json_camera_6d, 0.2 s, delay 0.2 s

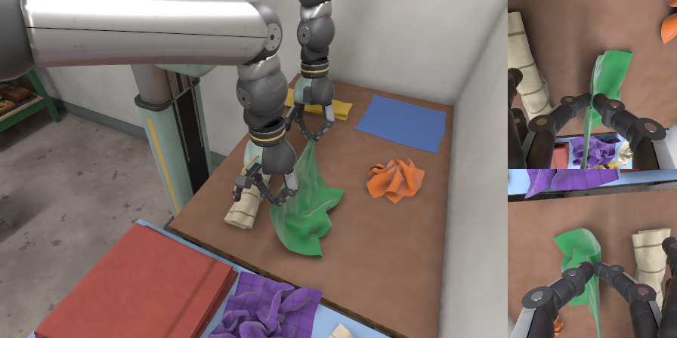R 43 57 597, 13 75 65, -88 -21 42, 0, tips 0 -7 146, 23 77 145, 0 6 148, -23 87 141. L 146 -86 743, 8 83 55, 88 20 -43, 0, tips 0 9 145, 23 -77 145, 0 -7 148, -23 -84 143. Base. Camera 1429, -2 -71 -70
{"right": {"position": [0.043, 0.057, 0.597], "rotation": [-0.454, 0.625, -0.635, -0.882, -0.210, 0.423], "gripper": 0.000, "thumb": [0.000, -0.007, 0.146], "index": [0.023, 0.077, 0.145], "middle": [0.000, 0.006, 0.148], "ring": [-0.023, 0.087, 0.141]}, "left": {"position": [0.146, -0.086, 0.743], "rotation": [0.468, -0.517, 0.717, 0.880, 0.197, -0.432], "gripper": 0.000, "thumb": [0.000, 0.009, 0.145], "index": [0.023, -0.077, 0.145], "middle": [0.000, -0.007, 0.148], "ring": [-0.023, -0.084, 0.143]}, "base": [0.000, 0.000, 0.000]}

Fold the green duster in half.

{"right": {"position": [0.032, 0.061, 0.608], "rotation": [-0.453, 0.625, -0.636, -0.886, -0.237, 0.399], "gripper": 0.000, "thumb": [0.000, 0.006, 0.140], "index": [0.023, 0.077, 0.146], "middle": [0.000, -0.013, 0.137], "ring": [-0.023, 0.087, 0.141]}, "left": {"position": [0.136, -0.082, 0.754], "rotation": [0.463, -0.523, 0.715, 0.885, 0.225, -0.409], "gripper": 0.000, "thumb": [0.000, -0.004, 0.139], "index": [0.023, -0.077, 0.145], "middle": [0.000, 0.016, 0.135], "ring": [-0.023, -0.088, 0.139]}, "base": [0.000, 0.000, 0.000]}
